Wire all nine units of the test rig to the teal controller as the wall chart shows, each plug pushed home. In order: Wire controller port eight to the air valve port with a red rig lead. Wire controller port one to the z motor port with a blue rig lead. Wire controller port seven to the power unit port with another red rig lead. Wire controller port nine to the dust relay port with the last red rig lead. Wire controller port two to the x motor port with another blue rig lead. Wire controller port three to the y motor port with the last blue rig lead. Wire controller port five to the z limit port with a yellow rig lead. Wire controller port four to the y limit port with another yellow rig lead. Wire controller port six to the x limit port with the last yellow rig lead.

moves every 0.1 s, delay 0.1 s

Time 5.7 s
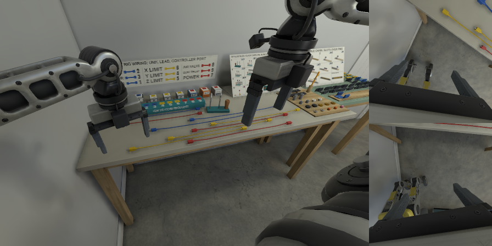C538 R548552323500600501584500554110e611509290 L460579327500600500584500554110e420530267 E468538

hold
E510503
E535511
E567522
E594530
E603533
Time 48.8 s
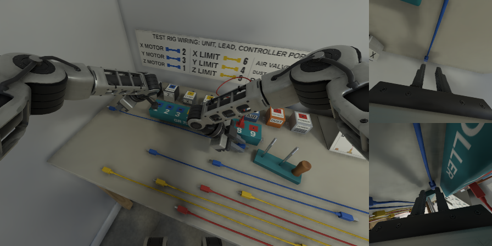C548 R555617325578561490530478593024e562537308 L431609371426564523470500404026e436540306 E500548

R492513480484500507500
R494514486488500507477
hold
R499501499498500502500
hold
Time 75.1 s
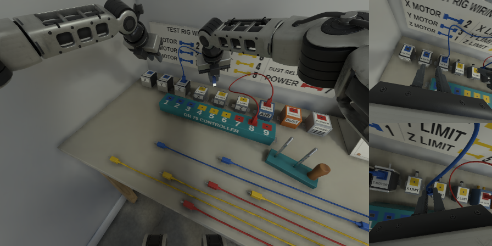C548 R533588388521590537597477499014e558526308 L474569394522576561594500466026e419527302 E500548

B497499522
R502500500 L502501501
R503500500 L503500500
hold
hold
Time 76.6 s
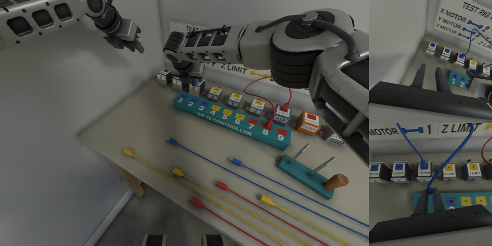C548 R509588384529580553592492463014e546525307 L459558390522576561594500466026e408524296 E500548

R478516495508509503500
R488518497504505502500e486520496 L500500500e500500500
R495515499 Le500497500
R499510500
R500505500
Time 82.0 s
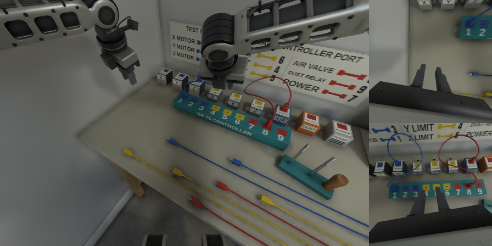C548 R537570351530581551593486467026e582505299 L455574361496596527575520437026e407521295 E500548

R553487479480479490500e544492470 L503521454493504507500e492500494
R553487480479479490500e539496470 L503521454494504507500e493501496
R553487479479479489500e535500471 L503521454494504507500
R553488479480479489500e531502471 L503521455493504507500
R552492480480479490500e526504473 L505519454492505508500
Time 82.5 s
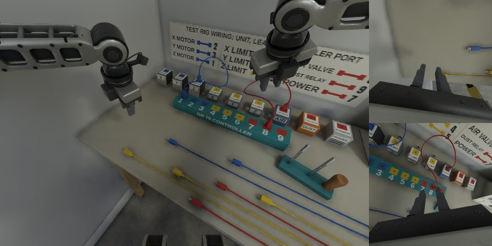C548 R565563339530590531592464513026e605503283 L456586336484597516567523429026e403522292 E500548

R550498481479479490500 L506517454491506509500
R546507482479479490500 L508514454490508512500
R542517482480479489500 L510512453488509514500
R540526484481479489500 L512509453487510515500
R537530485481479490500e508510494 L513507454486510516500e541502519
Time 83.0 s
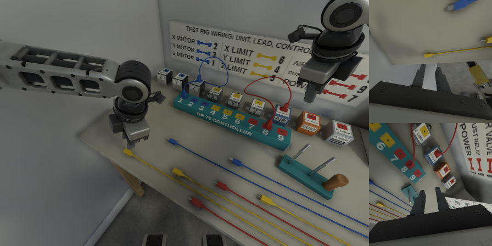C548 R590566329539591510570463561026e616507272 L461594310465594502551521417026e409524297 E500548

R532528486482481491500 L512505458487510516500e547494518
R528524488484483492500e506513498 L511504464488508514500e544494513
R521518492488488494500e506516498 L508503474491506510500e534495508
R513512495493492496500 L505502483494504506500e524493504
R506505497497496498500 L502501491e514493501
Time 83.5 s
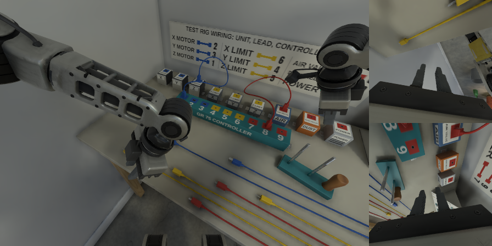C548 R605579323550586498543476587026e620514269 L466596291442581491533513407026e431523305 E500548

Le504497500
L500500500
R500500501
hold
B500500494
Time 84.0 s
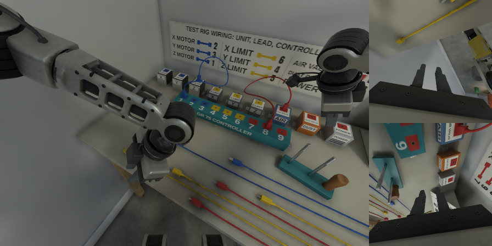C548 R606579323551586498541477588026e621515269 L467596290442581491532512406026e434521305 E500548

B499500482
B498500469
R501500499 B498500458
R501500499 L501500500 B498500448
R501500499 B498500440
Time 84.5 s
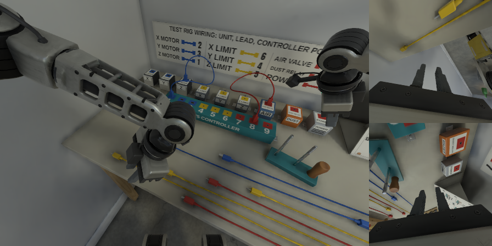C548 R606579323551586498541477588026e620515271 L467596290442581490532512406026e433521304 E500548

B497500433
B497500428
B496501424
B496501424
B497500425
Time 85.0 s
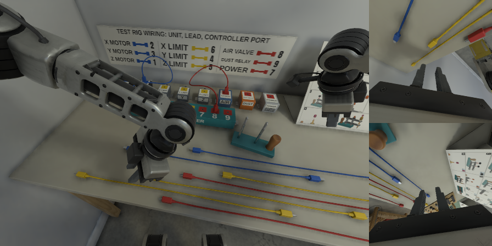C548 R606579323551586498541477588026e620515272 L467596290442581490532512406026e432521304 E500548

B497500429
B497500435
B498500442
B498500451
B498500462
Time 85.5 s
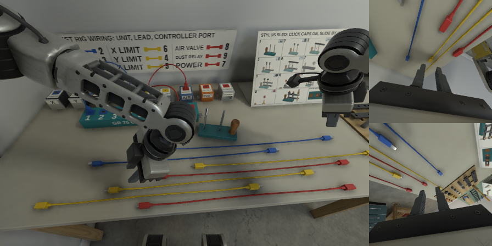C548 R606579323551586499541477588026e620515271 L467596290442581490532512406026e433521304 E500548

R499500500 B499500474
B500500486
R499500502 L499500500
hold
hold
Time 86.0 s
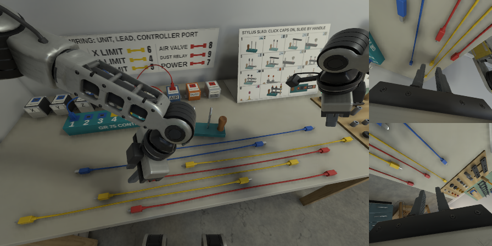C548 R606579323551586498541477588026e621515269 L467596290442581490532512406026e434521305 E500548

hold
hold
R501505495499497499500 L504503492498502503494
R502510489497493497500 L509507484495504506500
R504517480494488495500e507513492 L515511475491507510500
R505523474492484493500e509517489 L518512470489508512500e555513501
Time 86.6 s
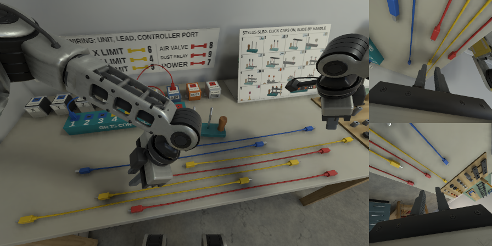C548 R606581321553585499536478591026e622516268 L469598287438578489529510405020e439523306 E500548

R506528469491480491500e509520488 L516511472491507511500e550510497
R506530466489477490500e510524485 L512508480494505508500e535512496
R504529468490478491500e509524484 L506505490496503504500
R504525473491482492500e507520487
R503519480494487494500e505515491
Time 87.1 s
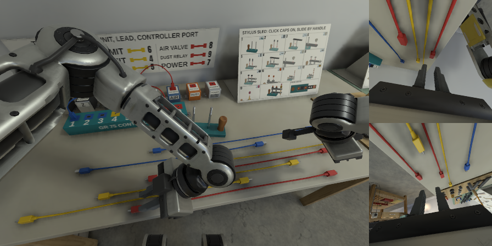C548 R609596304565575507497492600026e627527261 L476602275424564487517500401020e460530306 E500548

R502513486496492497500e503509493
R501506493498496499500e502504496 L500500500
Re501502499
R500500499
hold
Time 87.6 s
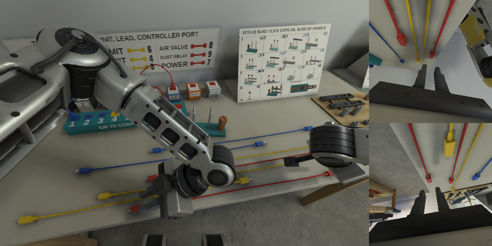C548 R610602298568572512483500599026e628532257 L476602275425564487517500401020e460530306 E500548

R501501500 L499501500
R503505501 L497505499
R506510501e500506498 L494510499e499503501
R509517501e500508497 L491516498e498508501
R512522501e500508498 L488520498501500500500e495513500
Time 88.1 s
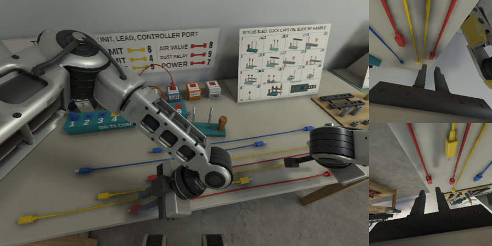C548 R612604298568572512483500599026e628532257 L474604274425564487517500401020e460531306 E500548

R512521502e500508499 L488520498e496513499
R509518501e499508499 L491517499
R506512501500500500500e500506499 L494512499
R503507501 L496507499
R501503500 L498503500
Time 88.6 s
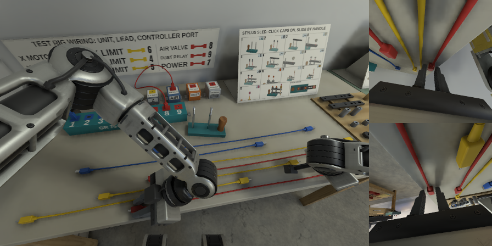C548 R617614299568572512483500599026e628537256 L469614274424564487517501401020e458537306 E500548

hold
hold
R500502500499500500474 L500501500500500500480
hold
R501502499
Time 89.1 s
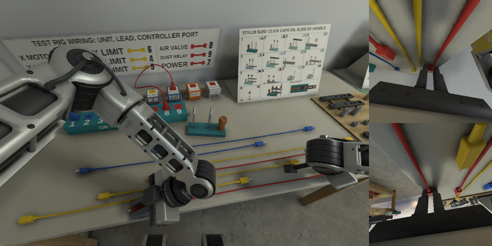C548 R617614299569572511483500599013e628537257 L469615273425564487517500401013e458537306 E500548

hold
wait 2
R499496499 L501495501
R497488500500500501500 L502487502
R491476504502502503500 L501475503501500496500
R485467509504505505500 L498464504501500492500
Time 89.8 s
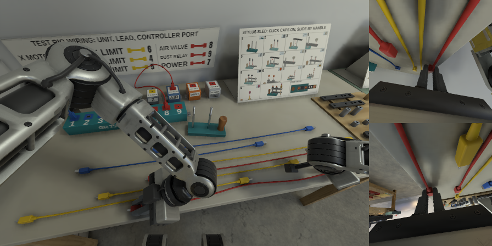C548 R616611299568573511484500599013e629535254 L469611274425565487517500401013e455532307 E500548

R478460517506508508500 L492455508502500486500
R472457525509511512500 L486450511503500480500
R468456530510513515500 L482448512504500477500
R467456532511514516500 L480447512504500475500e414454464
R467457532511514516500 L480447512504500475500e412464449
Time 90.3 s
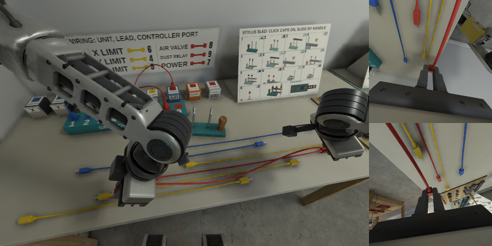C548 R602588311553584512504484599013e627530261 L463585279452587492517501401013e420508298 E500548

R467458532511513515500e490483521 L481447512504500475500e416485440
R466461535512514516500e488483523 L482452517504500475500e424506436
R463464539513514517500 L481457525504500473500e437521436
R460472544512515517500 L481468535504500472500e452531443
R457480548512515517500 L482479545504500472500e467533456
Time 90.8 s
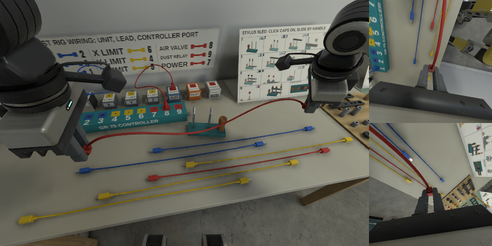C548 R585569328532593519533470589013e621523271 L454561287494600500517501401013e387508271 E500548

R456487551513515518500 L482489554504500471500e479530468
R455491553514515518500 L482495559505500471500e487523478
R456496553514515518500 L485499560505500473500
R458501554513515518500 L491502559505499476500
R464509555513515518500 L504506556504499481500
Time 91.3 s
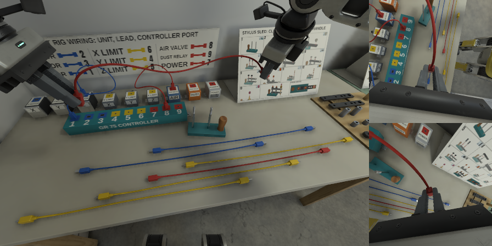C548 R558561359507593537570469564013e605522290 L444554319550586508516499401013e377523257 E500548

R468519554513515517500 L516511553503499487500
R473529553514515517500e477522518 L529516550501500493500
R477535553514515517500e477524516 L538519547
R479538552513514516500 L543522545
R480537550512513516500 L542525543e536503543
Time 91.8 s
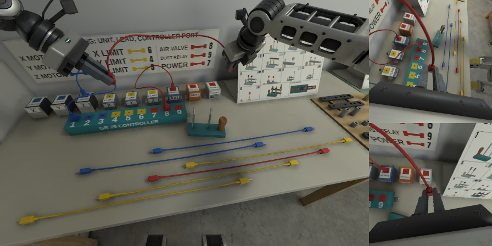C548 R543572385493583556591483537013e593531299 L454560344564576510516500401013e385524274 E500548

R483532542511511513500 L536532536
R489527531509509510500 L528540527
R493521519506506506500 L518548516
R497518509 L510553507e512522510
R500517503501501500500 L505550502
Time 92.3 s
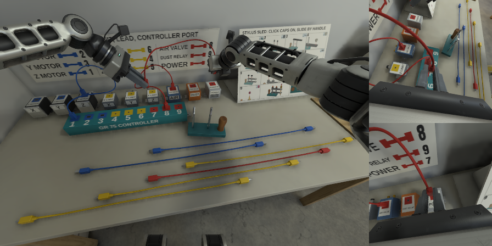C548 R535588405487570570598500518013e578543304 L469578361564576511517500401013e401530291 E500548

R501518501 L502540500
R501516500 L501527499
R501512499 L500516499
R500507499 L500508500
hold
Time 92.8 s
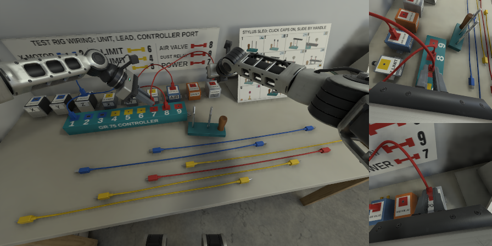C548 R535595406488569571599500517013e576547304 L470597361564576511517500401013e403538293 E500548

hold
hold
hold
hold
hold
